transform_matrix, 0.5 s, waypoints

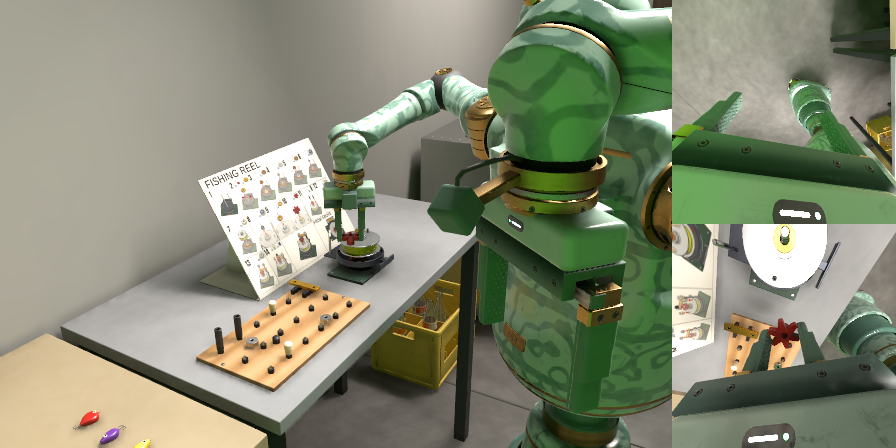R 269 -475 134, 1 1 -100, -96 29 0, 37. L 390 372 401, 0 0 -100, 0 -100 0, 110. Base. Camera 639 707 670, -25 -89 -38, -96 29 -4
right matrix: -0.289 -0.957 0.005 0.269 -0.957 0.289 0.007 -0.475 -0.008 -0.003 -1.000 0.134; gripper: 0.037
left matrix: 1.000 0.001 0.000 0.390 0.001 -1.000 0.000 0.372 0.000 0.000 -1.000 0.401; gripper: 0.110
base: 0.000 0.000 0.000

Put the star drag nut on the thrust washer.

right matrix: 0.071 -0.997 0.004 0.230 -0.997 -0.071 0.004 -0.542 -0.004 -0.004 -1.000 0.172; gripper: 0.024
left matrix: 1.000 0.001 0.001 0.391 0.001 -1.000 0.001 0.372 0.001 -0.001 -1.000 0.400
